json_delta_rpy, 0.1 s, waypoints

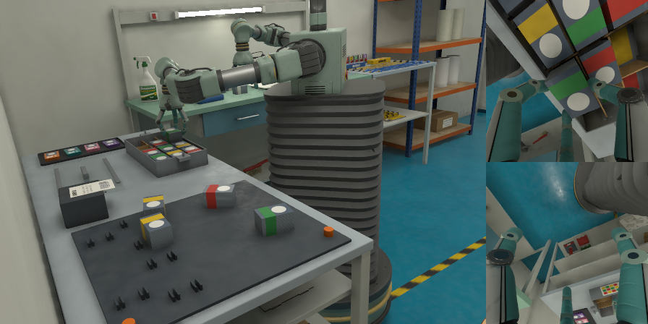R 385 -204 199, 0 1 -100, 10 100 1, 142, tips 0 -82 147, 71 41 147, -71 41 147. L 569 164 85, 1 1 -100, 64 76 2, 62, tips 0 44 147, 32 -19 146, -32 -19 146. Base. Camera -178 1504 478, 31 -89 -34, -95 -31 -8

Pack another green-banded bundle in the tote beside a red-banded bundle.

{"right": {"position": {"x": 0.0, "y": 0.5, "z": -0.3}, "rotation": {"roll": -0.2, "pitch": 0.0, "yaw": 0.6}}, "left": {"position": {"x": 0.0, "y": 0.0, "z": -12.0}, "rotation": {"roll": -0.4, "pitch": 0.4, "yaw": 0.0}, "grip": 0.33, "thumb": {"thumb_x": 0.0, "thumb_y": -3.0, "thumb_z": 0.0}, "index": {"index_x": 0.0, "index_y": 2.0, "index_z": 0.0}, "middle": {"middle_x": 0.0, "middle_y": 2.0, "middle_z": 0.0}}, "base": {"forward": -0.1, "left": 0.6, "turn_left": 0.0}}
